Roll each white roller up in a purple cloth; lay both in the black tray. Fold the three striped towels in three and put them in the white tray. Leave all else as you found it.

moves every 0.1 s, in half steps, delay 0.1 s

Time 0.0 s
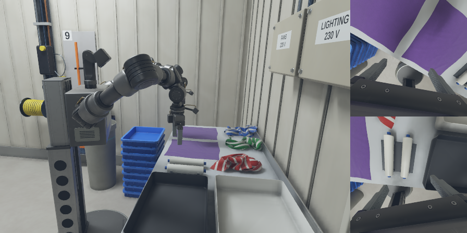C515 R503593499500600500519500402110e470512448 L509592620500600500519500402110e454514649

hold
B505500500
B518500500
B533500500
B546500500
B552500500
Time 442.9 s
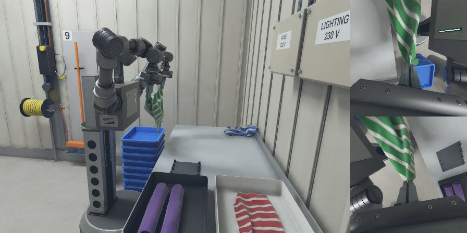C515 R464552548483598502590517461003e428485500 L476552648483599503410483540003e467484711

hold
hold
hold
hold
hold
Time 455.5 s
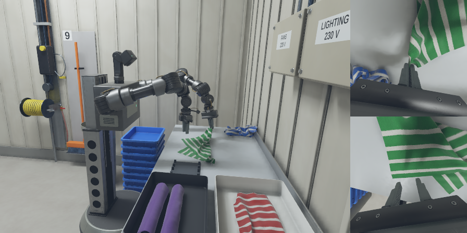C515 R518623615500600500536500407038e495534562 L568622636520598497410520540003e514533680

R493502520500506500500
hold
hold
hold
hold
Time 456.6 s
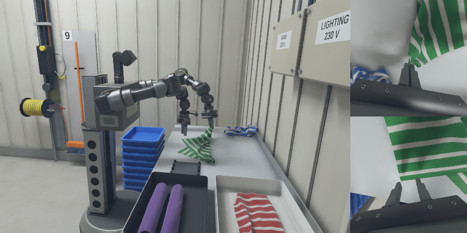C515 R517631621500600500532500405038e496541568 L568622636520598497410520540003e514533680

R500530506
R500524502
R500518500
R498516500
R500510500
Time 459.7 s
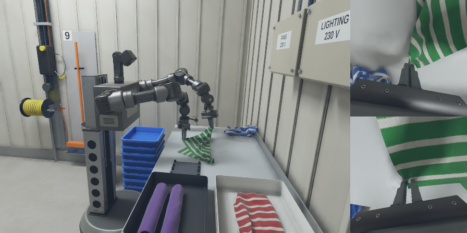C515 R517639622500600500532500405010e497546569 L568622636520598497410520540003e514533680

R500504500500500500497
hold
R500504500500500500497
hold
hold
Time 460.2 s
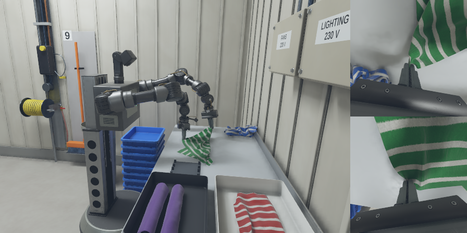C515 R517639622501600500532500405002e497546569 L568622636520598497410520540003e514533680

hold
hold
R500504500500500502507
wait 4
R500504500500500500490
hold
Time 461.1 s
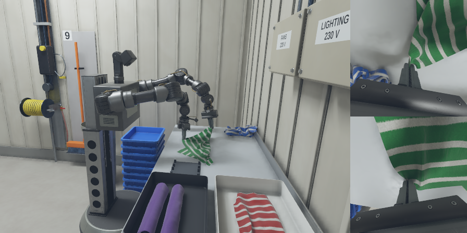C515 R517639622500600500532500405003e497546569 L568622636520598497410520540003e514533680

hold
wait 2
R500496496500498500500 L500496500
R500484490500494500500e498480488 L498488500
R501466480502490500500e497464478 L494478500500498502500
R499450472500486500500e495456470 L490468500
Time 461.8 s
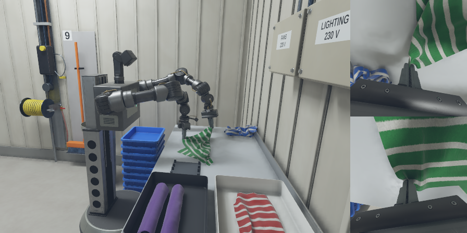C515 R518636620500600500535500406002e497543567 L568620636520598497410519539003e513531680

R499436466500482500500e493450462 L488460500500496502500
R499428462500480500500e489444460 L486456502500496502500
R499424458500478500500e485440457 L486452502500496504500
R500420456500476500500e482438455 L484450501
R498420456500478502500e479440459 L482448499500496502500
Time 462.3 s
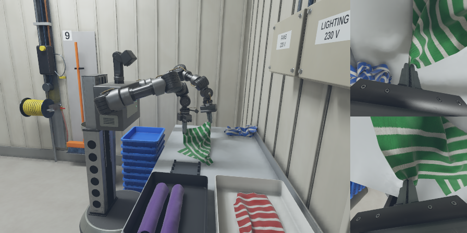C515 R518617610501600500552500414002e494528556 L565608636518598497409517537003e510524681

R495422458500478502500 L480450501
R493426460500478500500 L478448501498496500500
R493426460498478500500e465434467 L476446501498496500500
R492426456498478498500e457426470 L470444499498494502500
R492422454498478498500e453428466 L464440499500494502500
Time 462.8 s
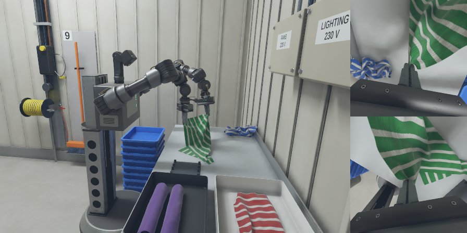C515 R516598599501600500567499426002e486512546 L559595636517598497407517533003e506515684

R490422452498478498500e455440460 L458436497500494500500
R490420450498476498500e453446462 L456434496500494500500
R490420452498476496500e451448462 L454434498498494500500e462446509
R490420454498476496500e449450468 L452436498498494502500e458444507
R489422458498478494500e445448476 L450434498500494502500e456444504
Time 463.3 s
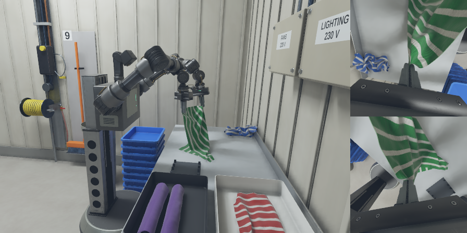C515 R514578587504600500581496441002e474498536 L547578635518598497406518528003e497503687

R489426460498478494500e436442486 L450436498500494502500e452446502
R491430466496480496500e440448492 L454440498500494500500e454452504
R491432472496482496500e446458494 L456442498498494500500e460460507
R491436476496482494500e452466494 L456444498498494500500
R489438480496484494500e454468496 L456446498e458464505
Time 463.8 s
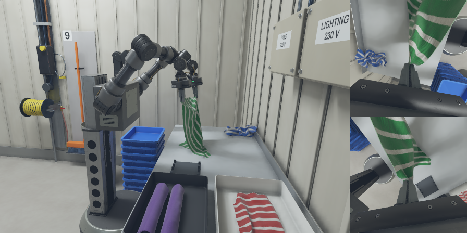C515 R511560578509600499590491457002e460486533 L535563635518598497404518523003e486491688

R487436482496484492500e450468498 L452444498500496498500e448458504
R481434483496484492500 L450442498500494498500e448460506
R476436485496482490500 L448442498498494498500e452466510
R476436485494484490500 L448444498498496496500
R476440487494484490500 L450446500498496496500
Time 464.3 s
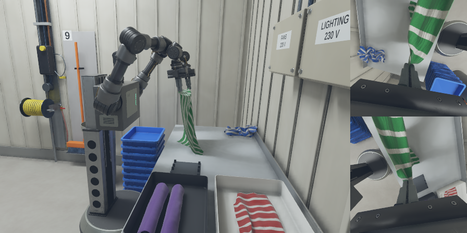C515 R507543574518598498594482471002e446478532 L523548634521598497404521519003e474482690

R476442489494486490500 L452448500498496496500
R476446489494488490500 L456452498498496496500
R478452491496488492500 L460456499498496496500
R482460493496490492500 L466462499
R486468494496492494500 L472470501500498498500e458482501
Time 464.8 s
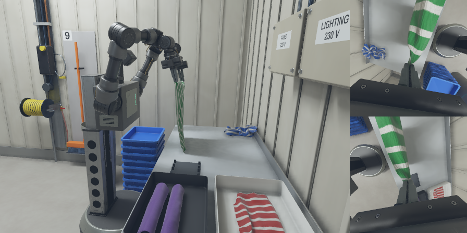C515 R501530571526596496595474482002e435473532 L512536634524597496404525515003e464477692

R488476496496494496500 L480480499500498498500e460482499
R492484498498496496500 L486486500e468486499
R496492500 L494492500
hold
hold
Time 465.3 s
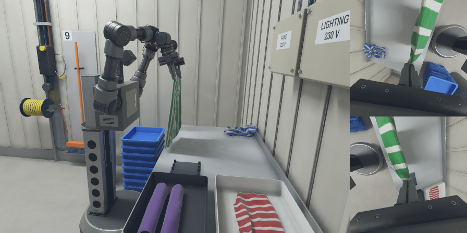C515 R499526571529596496594471486002e431472532 L508533634525597496404525514003e458474691

hold
L498500500500500498500
L498498500
hold
hold
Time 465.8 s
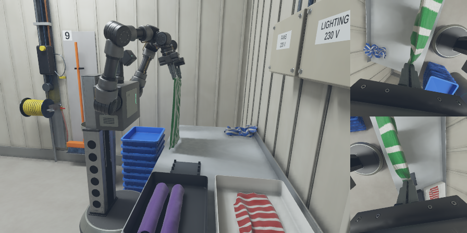C515 R499526571529596496594471486002e431472532 L509533634526597496405526515003e457474691

hold
R500502500
hold
hold
hold
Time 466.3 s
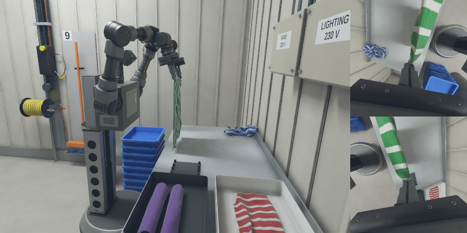C515 R499527571529596496594471486002e431472532 L509533634526597496405526515003e457474691

hold
hold
hold
hold
hold
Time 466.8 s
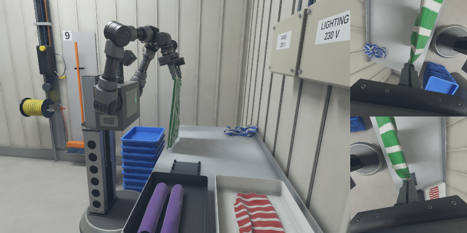C515 R499527571529596496594471486002e431472532 L509533634526597496405526515003e457474691

hold
hold
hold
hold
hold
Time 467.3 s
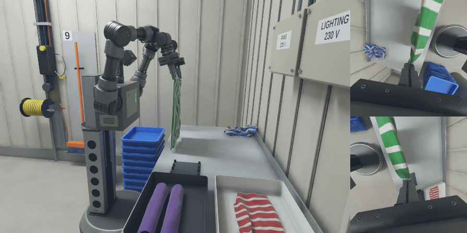C515 R499527571529596496594471486002e431472532 L509533634526597496405526515003e457474691

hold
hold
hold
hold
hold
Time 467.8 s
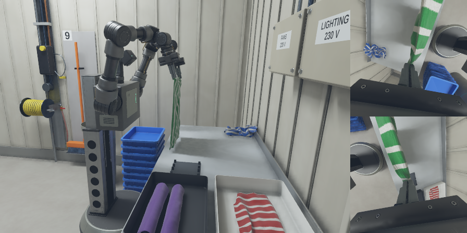C515 R499527571529596496594471486002e431472532 L509533634526597496405526515003e457474691

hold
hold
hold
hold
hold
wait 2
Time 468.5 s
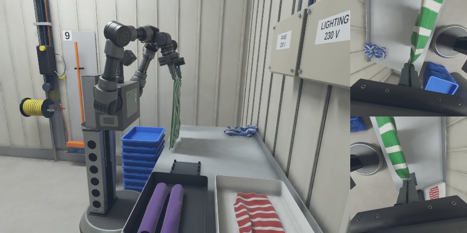C515 R499527571529596496594471486002e431472532 L509533634526597496405526515003e457474691

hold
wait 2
R496500500 L496500502
R492498500500500502500 L492500502
R486498502500500504500 L486498504500500502500
R482498501500500504500 L482498503
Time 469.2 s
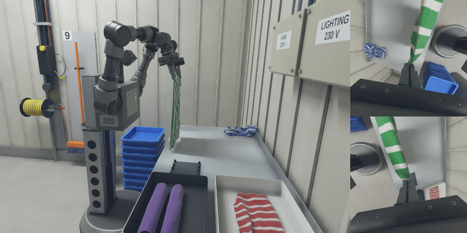C515 R498527571528596496595471486002e431472532 L508533634526597496405526514003e457474692

R478500501500500504500 L478498505500500504500
R474498501502500506500 L476496505
R472498501502500506500e484496499 L474496505500500504500
R474498503500500506500 L474496505502500504500
R476500503500500506500 L476496505502500504500
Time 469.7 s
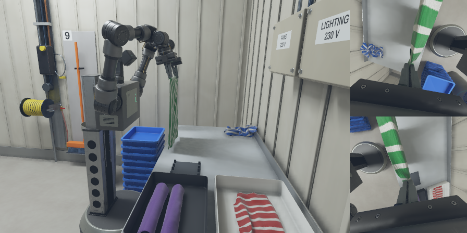C515 R492526571524597497596476485002e427472531 L502532635523597496404523515003e455473694

R480500501 L480498505
R484500499500500504500 L486500504500498502500
R490500500 L490500502
R496500500500500502500 L496500502500500502500
R500502500 L500502502
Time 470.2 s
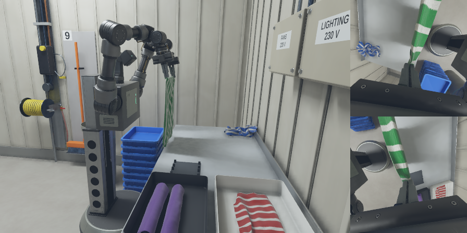C515 R488526572521598497597479485002e426471531 L498532636521598497403521514003e454473695

R502506500 L504506500
R506508498 L506508498
R514512496 L514512496
R524516495 L524516497500500498500
R536522493500500498500 L536522495
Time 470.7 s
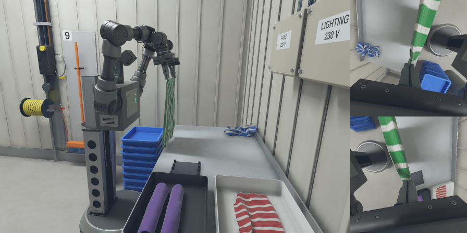C515 R490528571521598497597479485002e429472530 L500534635521598497403521514003e456474695

R546528494500500496500 L546528494500500496500
R550532492 L550534492
R552538490498500496500 L552538492498500496500e534514491
R554546490498500496500 L554544492498500496500
R556552492498500494500e542520491 L558550492498500494500
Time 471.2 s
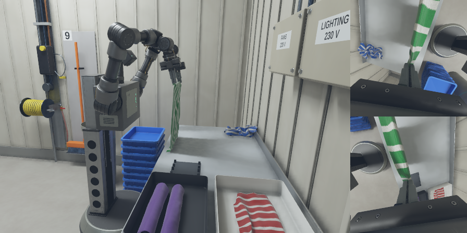C515 R502537569523597496596477485002e440476529 L512542633523597496404523515003e466478692

R560558490500500494500e546522492 L562558492498500494500
R564562490500498494500 L564562490498500494500
R564566488 L564566490500500494500
R564566488498500494500 L564566490500500494500
R562566490498500494500 L562568490498498494500
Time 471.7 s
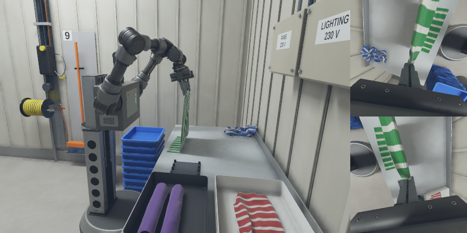C515 R518552567527596496595473486002e453483527 L528558631527596496405527515003e479485689

R560564490498500494500 L558564490
R554560492 L554560494498500496500e539532481
R550558492500500496500 L552556494500500496500
R548554492500500496500e538530503 L548552494500500496500
R546552492e536528507 L546552492500500496500
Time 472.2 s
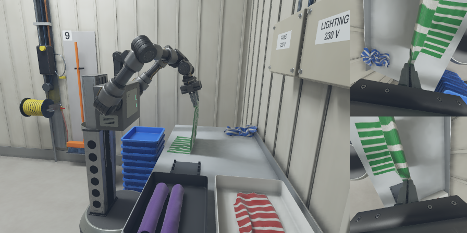C515 R533568565530595496594470486002e465492528 L542573629530595496406530514003e490494684

R544552492 L546552494
R546554494498500496500 L546554494
R546554494 L546556494498500496500
R546554492 L546554494
R544554492500500498500 L544554494
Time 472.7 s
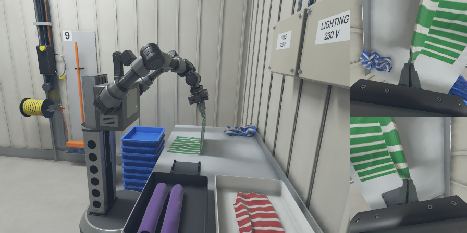C515 R544582563532595495594468486002e475501530 L554587627532595495406532514003e499504680

R542552493e538550497 L542552493500500498500e534552487
R540550493500500498500e536550497 L540550493e532552489
R536548493500500498500 L538546495
R532542495 L534542495500500498500
R528536495 L528536495
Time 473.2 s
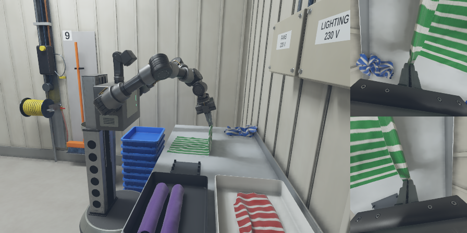C515 R555595562532594495593467486002e484513531 L564600626532594495407533514003e506516676

R524530495500500498500 L524530497
R520526497e518534497 L520526497500500498500e518534499
R514518498e514528494 L514518498
R510510498 L508512500
R504504498498500498500 L504504500
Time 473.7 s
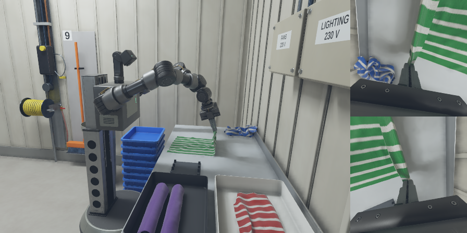C515 R561602561533594496593467486002e488519531 L570607625533594495407534514003e510523674

L500500500
hold
hold
hold
hold
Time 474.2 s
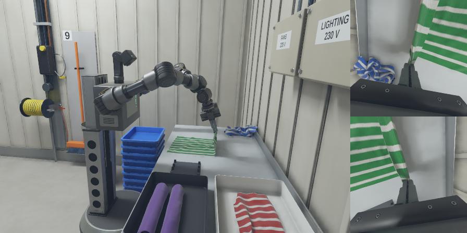C515 R561602561534594495593466486002e488519531 L570608625534594495407534514003e510523674

hold
hold
hold
R496502502500500502500 L500502500
R490506502502500504500 L498506500500500502500
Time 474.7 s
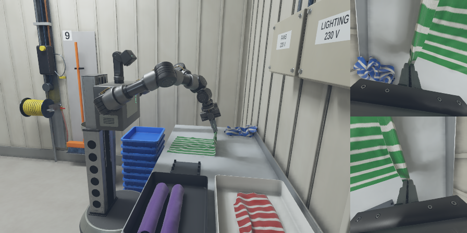C515 R561602561534594495593466486002e488519531 L570608625534594495407534514003e510523674

R482514503502500508500 L496512500500500506500
R474518501502500512500 L494518500502500510500
R470522503502500514500 L494522500502500512500
R470524503502500514500 L494524502502500512500
R468526505501500516500 L494524502502498512500
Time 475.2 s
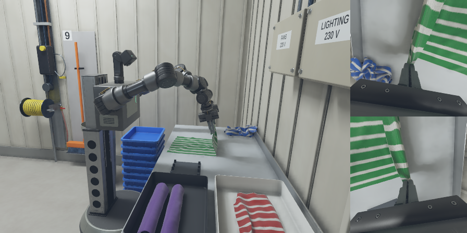C515 R555606562525597496596474486002e489521530 L569612625527596496405527514003e511526672

R470526503501500516500 L494522502502498512500
R472526503503500516500 L494522502504500512500
R476526503503500516500 L494520502504500510500
R476524501501500516500 L494520500502500510500
R476526503501500516500 L492520502502500510500
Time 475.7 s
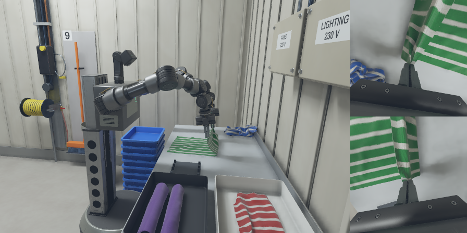C515 R548613562512599499598488485002e490525531 L567617625517599498403517514003e512531668

R476526503501500518500 L492520502502500512500
R478528501501500518500 L494520502502500512500
R480526501501500516500 L494520502502500510500
R482526501504500514500 L494520502502500510500e505528484
R484524501502500514500 L494518502504500510500e503528482
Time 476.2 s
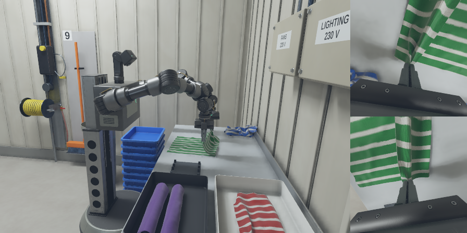C515 R543620563497600501599503485002e493530533 L566623625507600498401507515003e513536664

R486526500502500514500 L492518502504500508500
R486528500501500516500 L494518502504500508500
R486528500502500514500 L494518502502500508500
R486526500502500512500 L494518502502500508500
R488524500502500512500 L494514504502500508500
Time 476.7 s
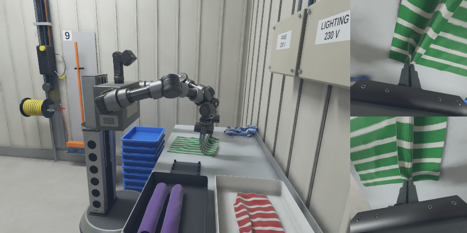C515 R539627564485599503598515486002e495536537 L564627625499600500401499515003e514542659

R490518498500500510500 L496510502502500506500
R494512498 L498508502
R496504498
R498502498500500502500
R498500498
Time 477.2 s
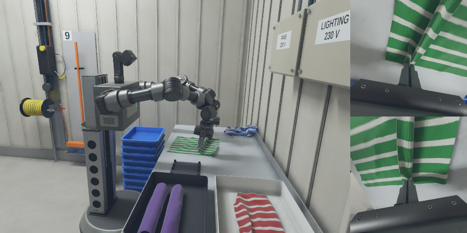C515 R538630564480598503597520486002e496539538 L563630625495600500401495515003e513544657

hold
hold
R506492496498500498500
R514484494498500496500 L500496502
R524474493496500492500 L498496502
